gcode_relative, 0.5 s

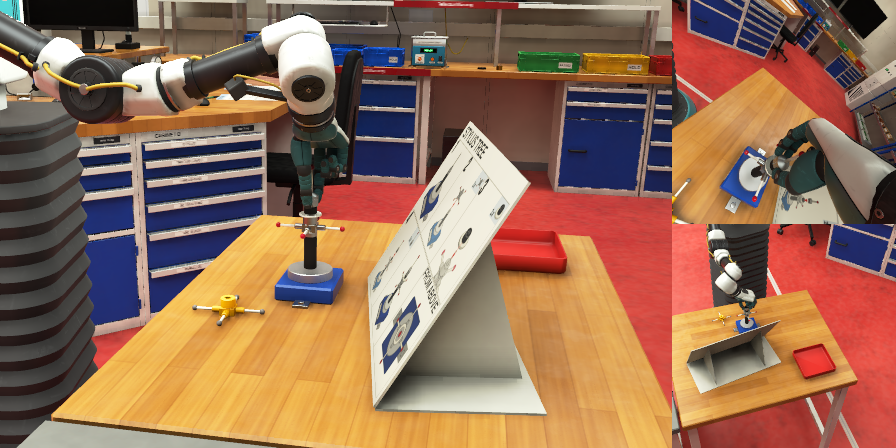R 599 -260 155, 1 0 -100, 16 99 0, 18, tips 15 31 125, 24 62 126, 6 64 126, -10 41 66, -21 40 59. Base. Camera 619 -1398 437, 2 96 -28, 100 -1 2

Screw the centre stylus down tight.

G91 G1 X-0.5 Y1.8 Z-0.6 A-0.1 B0.2 C-42.3 S0.0
M100 (thumb) 3.4 21.7 -8.8
M100 (index) -2.5 -9.3 -3.9
M100 (middle) -0.8 -11.6 -5.2
M100 (ring) 0.0 0.0 -4.8
M100 (little) 0.4 0.0 -2.7
